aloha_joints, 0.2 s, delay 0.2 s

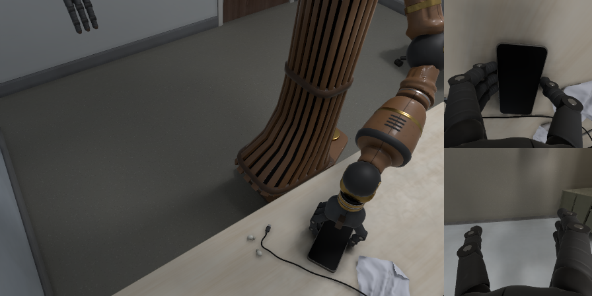R joints 53 0 61 0 -114 -90, 699 -237 364, 0 0 -100, 0 100 0, 126, tips 0 -75 145, 23 74 147, 0 74 147, -23 74 147. L joints -3 39 65 44 -68 -83, 376 573 17, 0 -1 -100, -41 91 -1, 73, tips 0 48 145, 23 -43 147, 0 -43 146, -23 -43 147. Torso joints 916. Camera 873 791 849, -37 -56 -74, -84 55 0
[-0.053, 0.688, 1.131, 0.762, -1.184, -1.442, 0.58, 0.000, 0.048, 0.145, 0.023, -0.043, 0.147, 0.000, -0.043, 0.146, -0.023, -0.043, 0.147, 0.921, 0.000, 1.073, 0.000, -1.994, -1.570, 1.00, 0.000, -0.075, 0.145, 0.023, 0.074, 0.147, 0.000, 0.074, 0.147, -0.023, 0.074, 0.147, 0.916]

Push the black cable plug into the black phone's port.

[-0.077, 0.710, 1.183, 0.771, -1.205, -1.410, 0.46, 0.000, 0.030, 0.143, 0.023, -0.030, 0.146, 0.000, -0.030, 0.146, -0.023, -0.031, 0.146, 0.920, 0.001, 1.076, 0.001, -1.996, -1.570, 1.00, 0.000, -0.075, 0.145, 0.023, 0.074, 0.147, 0.000, 0.074, 0.147, -0.023, 0.074, 0.147, 0.915]
